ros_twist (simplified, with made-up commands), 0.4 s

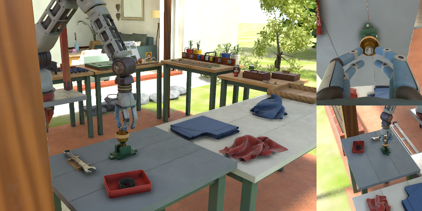R 673 195 133, 1 0 -100, -100 10 -1, 27, tips 19 -21 146, 18 21 147, -18 21 146, -18 -21 146. Camera 1692 -491 590, -73 62 -29, 65 76 0

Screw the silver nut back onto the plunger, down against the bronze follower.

twist: {linear: {x: 0.006, y: 0.001, z: -0.001}, angular: {x: 0.01, y: 0.00, z: -0.41}}
gripper: {position: 0.014}
thumb: {thumb_x: 0.000, thumb_y: 0.017, thumb_z: 0.000}
index: {index_x: 0.000, index_y: -0.013, index_z: 0.000}
middle: {middle_x: 0.000, middle_y: -0.015, middle_z: 0.000}
ring: {ring_x: 0.000, ring_y: 0.016, ring_z: 0.001}
